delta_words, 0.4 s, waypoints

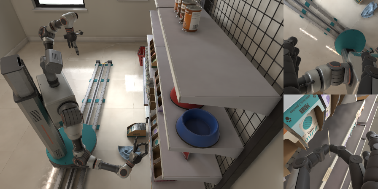R 31 1121 701, 62 -37 69, -78 -34 52, 0, tips 0 -11 144, 23 78 145, 0 3 145, -23 78 145. L -537 684 1302, 0 100 0, 53 0 -85, 126, tips 0 76 145, 23 -74 147, 0 -74 147, -23 -74 147. Base. Camera 1633, 0 67 74, 100 -1 0

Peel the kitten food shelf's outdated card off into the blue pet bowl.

R up 95 near 36 tipnear 7 cw 4 tipleft 5t500512494i500501500m500482490r500501500 L right 0 B500500500
